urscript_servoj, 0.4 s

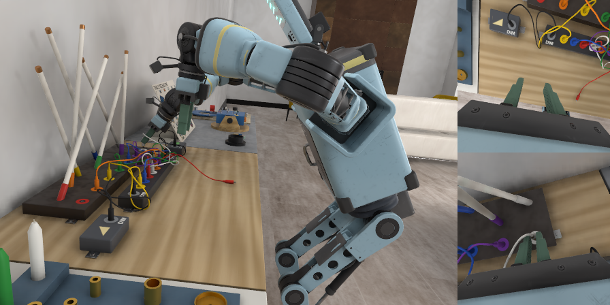R joints 132 17 -125 75 -105 47 -109, 715 -130 73, 57 0 -82, 0 -100 0, 11. L joints 151 64 -104 108 104 -96 44, 475 348 245, 9 1 -100, 1 -100 -1, 41. Torso joints 378. Base. Camera 327 1158 421, 4 -96 -27, -99 -6 9
servoj([2.3046, 0.2957, -2.1730, 1.3079, -1.8299, 0.8175, -1.9061]) # right
rq_move(229) # right
servoj([2.6337, 1.1117, -1.8218, 1.8933, 1.8085, -1.6714, 0.7714]) # left
rq_move(159) # left
set_torso([0.378])
set_base([0.000, 0.000, 0.0000])

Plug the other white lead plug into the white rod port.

servoj([2.2945, 0.2960, -2.1795, 1.3114, -1.8554, 0.8056, -1.8826]) # right
rq_move(254) # right
